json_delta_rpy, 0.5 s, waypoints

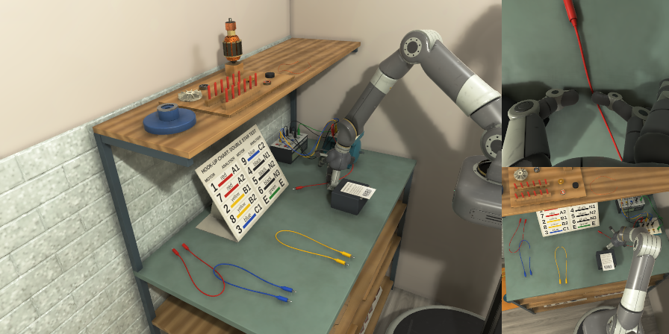R 640 -152 7, 25 7 -97, 45 -89 5, 20, tips 0 -23 158, 30 124 157, 0 21 160, -30 120 161. Base. Camera 160 1200 910, 47 -73 -49, -86 -51 -6

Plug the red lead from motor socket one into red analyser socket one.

{"arm": {"position": {"x": 0.0, "y": 0.0, "z": 48.9}, "rotation": {"roll": 0.1, "pitch": 0.0, "yaw": 0.0}, "grip": 0.14, "thumb": {"thumb_x": 0.0, "thumb_y": 0.6, "thumb_z": 1.2}, "index": {"index_x": 0.0, "index_y": 0.5, "index_z": -0.5}, "middle": {"middle_x": 0.0, "middle_y": 0.1, "middle_z": 0.1}, "ring": {"ring_x": 0.0, "ring_y": 5.0, "ring_z": -4.0}}}
